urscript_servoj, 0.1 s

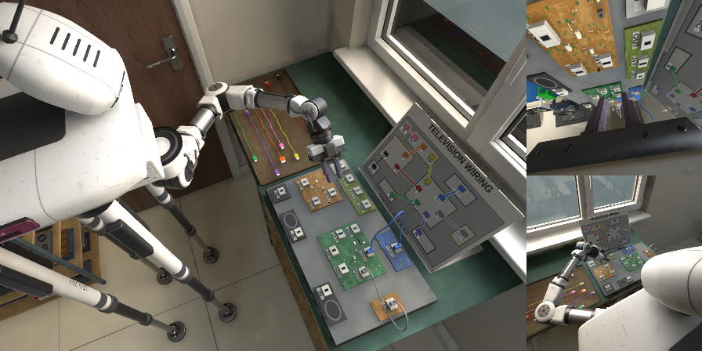R joints -59 79 82 114 -109 -67 39, 695 -129 136, 1 -68 -73, 100 1 1, 26. Torso joints 595. Base. Camera 377 -591 1006, 11 54 -83, 93 -36 -11
servoj([-1.0285, 1.3737, 1.4299, 1.9814, -1.8972, -1.1680, 0.6867])
rq_move(195)
set_torso([0.595])
set_base([0.000, 0.000, 0.0000])

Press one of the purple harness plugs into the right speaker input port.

servoj([-1.1793, 1.3594, 1.4337, 2.0717, -1.9340, -1.2155, 0.7325])
set_base([0.000, 0.000, -0.0001])
